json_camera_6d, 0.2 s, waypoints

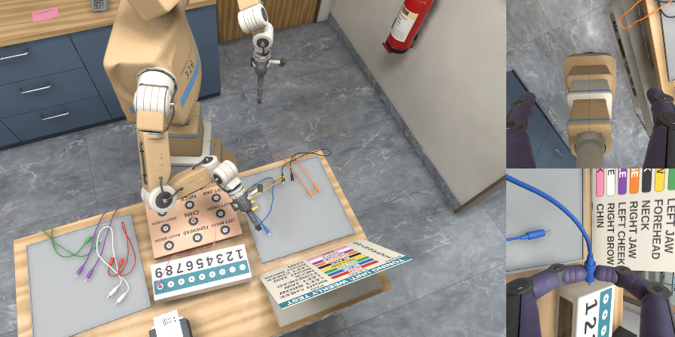R 21 208 1248, 49 82 30, 21 23 -95, 5, tips 0 -12 129, 0 10 130. L 24 -318 1363, -4 48 88, -1 88 -48, 126, tips 0 75 146, 0 -74 147. Base. Camera 1310, 3 -48 -88
{"right": {"position": [0.021, 0.208, 1.248], "rotation": [0.849, -0.526, 0.059, 0.206, 0.225, -0.952], "gripper": 0.005, "thumb": [0.000, -0.012, 0.129], "index": [0.000, 0.010, 0.130]}, "left": {"position": [0.024, -0.318, 1.363], "rotation": [0.999, 0.024, 0.028, -0.008, 0.879, -0.477], "gripper": 0.126, "thumb": [0.000, 0.075, 0.146], "index": [0.000, -0.074, 0.147]}, "base": [0.000, 0.000, 0.000]}

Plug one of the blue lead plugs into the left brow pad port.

{"right": {"position": [-0.019, 0.207, 1.249], "rotation": [0.830, -0.476, -0.290, -0.138, 0.328, -0.934], "gripper": 0.000, "thumb": [0.000, 0.000, 0.121], "index": [0.000, -0.010, 0.115]}, "left": {"position": [0.024, -0.319, 1.364], "rotation": [0.999, 0.024, 0.027, -0.008, 0.879, -0.477], "gripper": 0.126, "thumb": [0.000, 0.075, 0.146], "index": [0.000, -0.074, 0.147]}, "base": [0.000, 0.000, 0.000]}
